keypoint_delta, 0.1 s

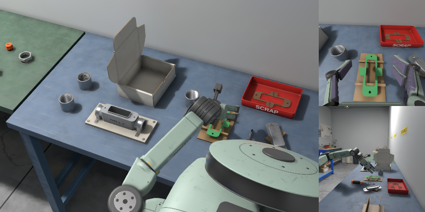R 158 1154 1077, 29 68 67, 92 -1 -39, 100. Base. Camera 1249, -3 72 69, 100 5 0

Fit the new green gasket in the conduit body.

R492501499507500502504500494 B500500500
